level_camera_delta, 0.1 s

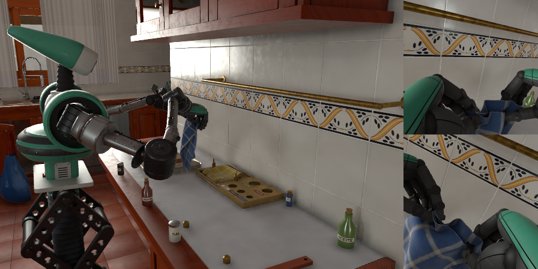R -24 294 1387, 6 91 41, 76 -31 58, 0, tips 19 50 120, 22 59 127, 4 48 123, -13 47 122, -27 50 110. L -57 278 1461, 40 58 -71, -91 33 -24, 0, tips 19 -49 120, 22 -61 127, 5 -50 123, -13 -50 122, -27 -51 109. Base. Camera 591, 0 23 97, 100 1 0

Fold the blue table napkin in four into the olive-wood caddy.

R507490518495505489500t501525485i497473489m501495497r500500500l500500500 L505499518497497494500t501475484i498527489m500506497r500500500l500500500
